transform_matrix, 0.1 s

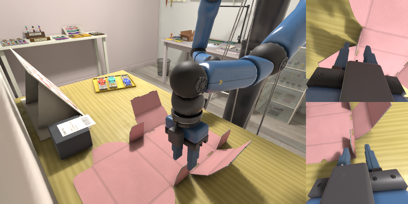R 393 -102 80, 81 -9 -58, -5 -100 8, 38. L 688 122 105, -2 9 -100, -5 -99 -9, 38. Base. Camera 972 285 467, -60 -61 -51, -72 70 2
right matrix: 0.588 -0.054 0.807 0.393 0.036 -0.995 -0.092 -0.102 0.808 0.083 -0.583 0.080; gripper: 0.038
left matrix: 0.998 -0.054 -0.016 0.688 -0.052 -0.995 0.089 0.122 -0.021 -0.088 -0.996 0.105; gripper: 0.038
base: 0.000 0.000 0.000

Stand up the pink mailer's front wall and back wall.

right matrix: 0.589 -0.062 0.806 0.413 0.030 -0.995 -0.099 -0.098 0.808 0.083 -0.584 0.065; gripper: 0.014
left matrix: 0.998 -0.054 -0.016 0.687 -0.052 -0.995 0.089 0.116 -0.021 -0.088 -0.996 0.079; gripper: 0.014
